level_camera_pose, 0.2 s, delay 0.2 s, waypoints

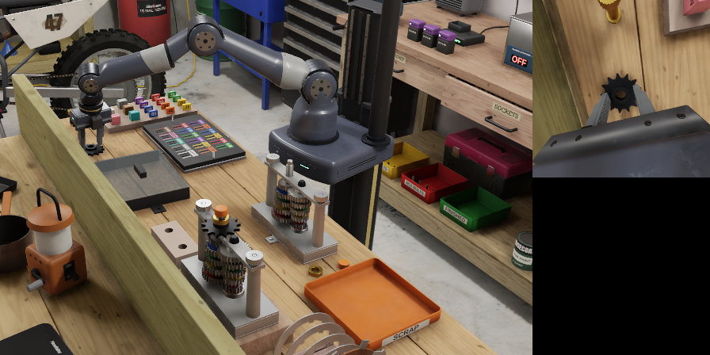R -497 932 1855, -12 98 16, 79 0 61, 44. Base. Camera 959, 1 49 87, 100 -3 0
R376733714488598516579500561044 B500500500

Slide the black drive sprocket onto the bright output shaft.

R376735714488598516579500561045
